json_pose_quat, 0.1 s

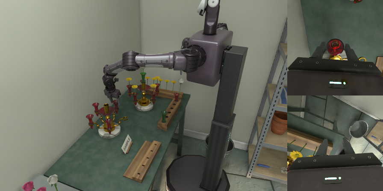R 374 -446 190, 0 0 -100, -78 -62 0, 44. L 600 247 179, 1 -25 -97, -100 -7 0, 60. Base. Camera -299 1187 984, 49 -71 -51, -83 -56 -3
{"right": {"position": [0.374, -0.446, 0.190], "rotation": [0.000, 0.901, -0.434, -0.001], "gripper": 0.044}, "left": {"position": [0.600, 0.247, 0.179], "rotation": [0.088, 0.724, -0.678, 0.092], "gripper": 0.060}, "base": [0.000, 0.000, 0.000]}

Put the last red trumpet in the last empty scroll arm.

{"right": {"position": [0.374, -0.446, 0.191]}, "left": {"position": [0.599, 0.247, 0.192], "rotation": [0.088, 0.724, -0.677, 0.093]}}
